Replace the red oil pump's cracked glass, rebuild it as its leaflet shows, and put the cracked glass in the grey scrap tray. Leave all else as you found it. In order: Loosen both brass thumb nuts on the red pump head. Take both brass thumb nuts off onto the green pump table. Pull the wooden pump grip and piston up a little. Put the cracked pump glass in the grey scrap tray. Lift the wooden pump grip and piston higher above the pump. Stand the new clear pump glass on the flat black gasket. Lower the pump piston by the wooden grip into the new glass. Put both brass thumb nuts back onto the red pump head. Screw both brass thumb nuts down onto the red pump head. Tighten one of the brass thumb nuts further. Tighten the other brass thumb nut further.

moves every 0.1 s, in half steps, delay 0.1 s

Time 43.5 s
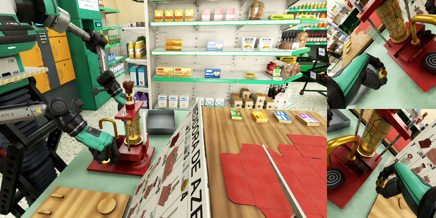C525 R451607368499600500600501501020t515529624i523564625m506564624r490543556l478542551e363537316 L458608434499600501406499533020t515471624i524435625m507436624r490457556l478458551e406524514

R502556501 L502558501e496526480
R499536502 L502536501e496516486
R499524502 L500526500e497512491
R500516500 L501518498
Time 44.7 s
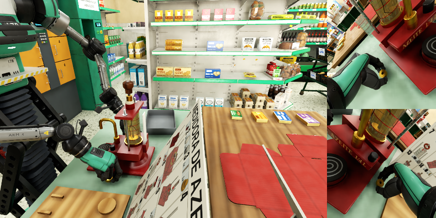C525 R451620368500600500600500501021t515528624i523564625m506565624r490543556l478542551e363540320 L459621434499600500406499534021t516472624i524435626m506436624r490457556l478458551e406529509

Rt500499500i500502500m500502500 Lt500501500i500498500m500497500
Rt500498500i500502500m500502500 Lt500502500i500498500m500497500
Rt500494500i500506500m500505500r500499501l500499501 Lt500506500i500494500m500494500r500501501l500501501
Rt500489500i500511500m500511501r500499502l500500503 Lt500511500i500489500m500489501r500501502l500500503
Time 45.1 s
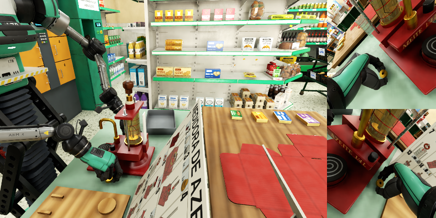C525 R451620369500600500600500501026t515526624i523567625m506567625r490543556l478542551e363540320 L459621434499600500406499534026t516473624i524432625m507433624r490457556l478458551e406529509

Rt500490500i500510500r500498506l500499503 Lr500502506l500501504
Rr500499504l501498506 Lt500507500r500501504
Lm500497500r500501506l501503504
Rr500498503l500500503 Lr500501505l501502503
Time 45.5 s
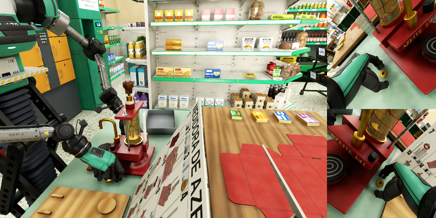C525 R451620369500600500600500501047t514516624i523578625m506578625r490541561l478540556e363540320 L459621434499600500406499534046t515484624i524422625m507423625r490459561l478459555e406529509

Rr500498503l500500502 Ll501501503
Rm501501500r500499503
R500496500 L500496500r500500501l500500501
R500482500r500501501l501500501 L500480500l500500501
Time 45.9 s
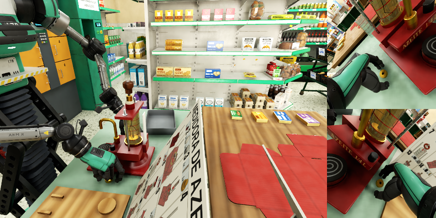C525 R451620368500600500600500501048t515515624i523578625m506578625r490539564l478539559e363540320 L459621434499600500406499534048t515485624i524422625m507421625r490460566l479461559e406529509

R500460500t500498500i500503500m500502500r500501501 L500458500
R501434498t500496500i500504500m500504500r500501501e502478473 L500428500
R501410498e505472466 L498402499
R501386498r500500501e506466462 L500376500
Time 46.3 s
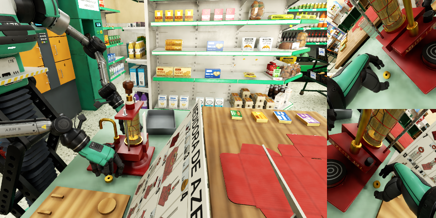C525 R451610368500600500600500501053t514513624i523581625m507581625r490540565l479539560e363536315 L459610434500600500406500533048t515485624i524422625m507421625r490460566l479461559e406523515

R500372500e508464463 L500362500
R503360499e513462466 L500354500
R500360500e518464472 L497360503t500503500i500497500m500498500
R500358500e523464476 L494378511500506500500t500508500i499492500m500492500
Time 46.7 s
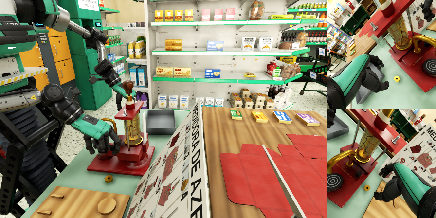C525 R451584368500600500600500501056t514511624i523582625m507582625r490540566l479539560e365529308 L459582434500600500406500533048t515485624i524422625m507421625r490460566l479461559e408512522

R500358500e529466482 L492400518500514500500t500512500i499487500m500488500
R502358501e537468489 L489422526499536502500i500490500
R506362506499502502500e549472499 L487436532501556503500
R519372525 L486444537499568502500
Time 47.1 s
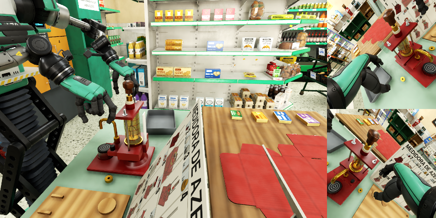C525 R451555369500600500600500501056t514511624i523582625m507582625r490540566l479539560e372523305 L457563438500600500413500549071t515496624i524409626m507410625r490460566l479461559e403500530

R533388547499506502500 L484448541499568502500
R549422569500512500500 L489454539498558499500
R559456583500516500500 L492464531498546499500
R564482588500518500500 L496480518497528501500
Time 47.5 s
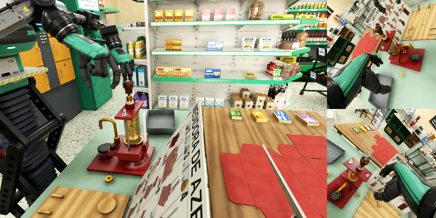C525 R458535379500600500600500495056t514511624i523582625m507582625r490540566l479539560e392522319 L454553446501600501442500582073t515497624i524409626m507409625r490460566l479461559e395491537

R559496583500516500500
R545502563498512499500 L500498500
R529502541499508497500 L498498499500500500500
R515500520
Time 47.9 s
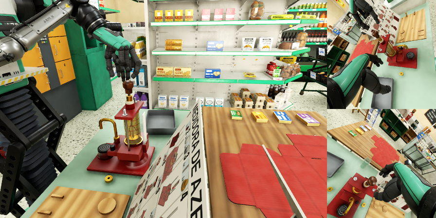C525 R470534394499600499599501485056t514511624i523582625m507582625r490540566l479539560e403520334 L454551447500600500449500586073t515497624i524409626m507409625r490460566l479461559e395490537

hold
hold
hold
R500514500
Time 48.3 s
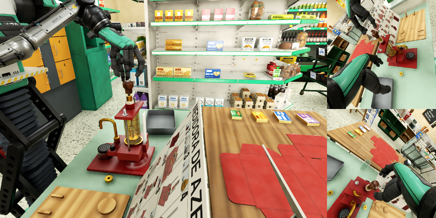C525 R471534396500600499599500484056t514511624i523582625m507582625r490540566l479539560e403520334 L453551447500600500449500586073t515497624i524409626m507409625r490460566l479461559e394490537

R499528502
R498544499e486512491 L500500500
R498550499502500501500e485512489
R498544499
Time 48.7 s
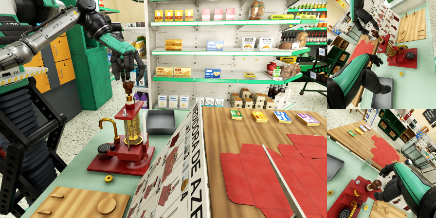C525 R471541396500600500599500484056t514511624i523582625m507582625r490540566l479539560e401523333 L453551447500600500449500586073t515497624i524409626m507409625r490460566l479461559e394490537

R500534500
R500518500
hold
hold
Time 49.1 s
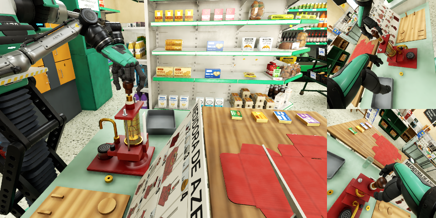C525 R471547396500600500599500484056t514511624i523582625m507582625r490540566l479539560e400524333 L453551447500600500449500586073t515497624i524409626m507409625r490460566l479461559e395490537

Rt501503500i500497500m500497500
Rt501506500i500495500m500495500
Rm500495500
Rt500505500i500495500m500495500
Rt500504500i500495500m500495500
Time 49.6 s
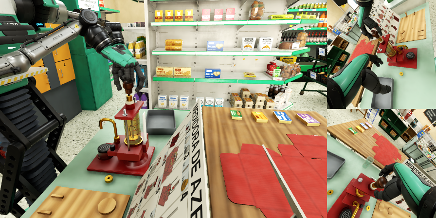C525 R471547396500600500599500484046t515517624i523577625m507578625r490540566l479539560e399524333 L453551447500600500449500586073t515497624i524409626m507409625r490460566l479461559e395490537

Rt500504500i500495500m500495500
Rt500504500i500495500m500495500
Rt500504500i500495500m500495500
Rt500504500i500495500m500495500
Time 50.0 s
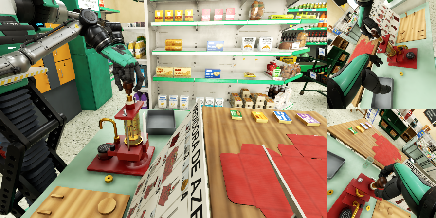C525 R471547396500600500599500484035t515521625i523571625m507571625r490540566l479539560e399524333 L453551447500600500449500586073t515497624i524409626m507409625r490460566l479461559e395490537

Rt500504500i500495500m500495500
Rt500505500i500495500m500495500
Rt499505500i500495500m500495500
Rt499500500i500495500m500494500
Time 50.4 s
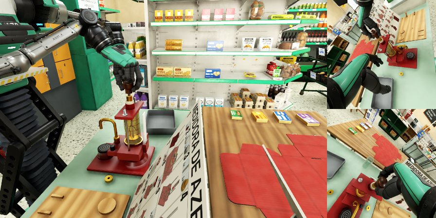C525 R471547396500600500599500484025t516525625i523565625m507566626r490540566l479539560e399524333 L453551447500600500449500586073t515497624i524409626m507409625r490460566l479461559e395490537

Rt500503499i500499499m500498499
Rt501509498i500498499m500497498r500500498l500500499
Rt501515496i499497498m499497497r500500497l500500497
Ri499495499m499495498
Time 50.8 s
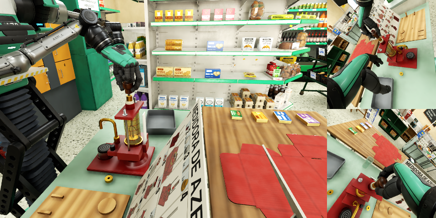C525 R471547396500600500599500484022t515527624i524564625m507564625r490540565l479539559e399524333 L453551447500600500449500586073t515497624i524409626m507409625r490460566l479461559e395490537

Rt501512497i499494499m499493498r500500497l501500497
Ri499493499m500493498r500500497l501501498
Ri499493498l501501498
R500494500r500500497l500500498
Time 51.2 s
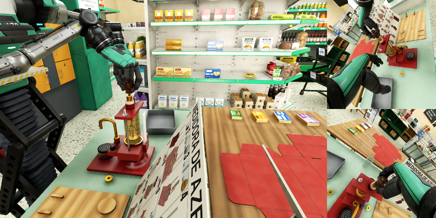C525 R471547396500600500599500484019t516529624i523563625m506564625r490540561l479540555e399524333 L453551447500600500449500586073t515497624i524409626m507409625r490460566l479461559e395490537

R500480500
R500462500r500501497l500500498
R500442500
R500426500
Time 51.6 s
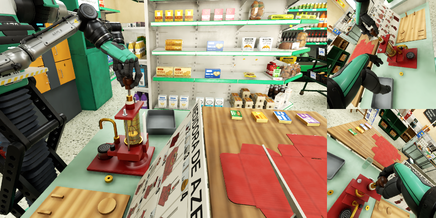C525 R471541396500600500599500484019t516529624i523563625m506563625r491541558l479540553e401522333 L453551447500600500449500586073t515497624i524409626m507409625r490460566l479461559e395490537

R500418500r499501498l500501498
R500420500
R500436500
R500454500r500502499l500501499
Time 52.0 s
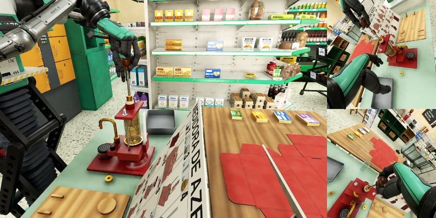C525 R471525396500600501599500484019t516529624i523562625m506563625r490541556l478541551e406517336 L453551447500600500449500586073t515497624i524409626m507409625r490460566l479461559e395490537

R498476499
R498490499
hold
hold
R500490500
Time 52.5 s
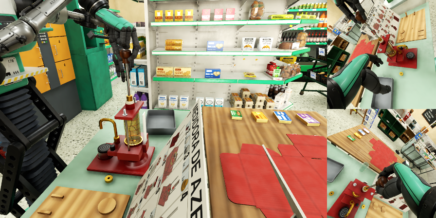C525 R471522396500600500599500484019t516529624i523562625m506563625r490543556l478542551e407515336 L453551447500600500449500586073t515497624i524409626m507409625r490460566l479461559e395490537

R500478500
R500460500
R500444500
R498432499e522454503
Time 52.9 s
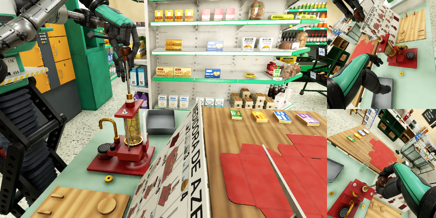C525 R471518396500600501599501484019t516529624i523562625m506563625r490543556l478542551e409512337 L454551447500600500449500586073t515497624i524409626m507409625r490460566l479461559e395490537

R498426499e523438493
R498432499e521434488
R498450499e513442485
R497472495e505464485
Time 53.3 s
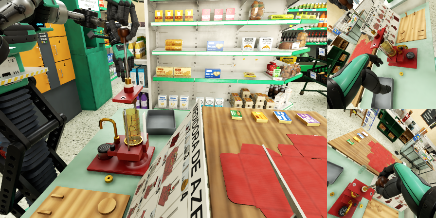C525 R471505396500600500599500484019t516529624i523562625m506563625r490543556l478542551e413500335 L453551447500600500449500586073t515497624i524409626m507409625r490460566l479461559e395490537

R496486488e497480482
R494494481e493490477
R490494473e489486469
R486496460e480480451
